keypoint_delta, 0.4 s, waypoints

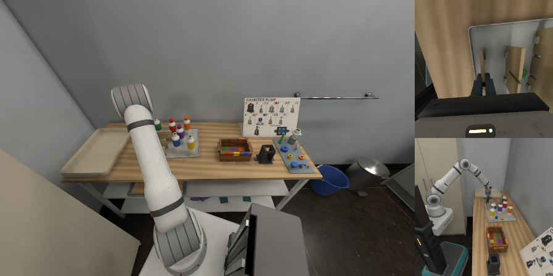R -343 679 617, -1 100 -1, -8 1 100, 6. Base. Head -72 43. Camera 750, 0 68 73, 100 0 0

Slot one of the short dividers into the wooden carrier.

R507468498500500506501500495 B500500500
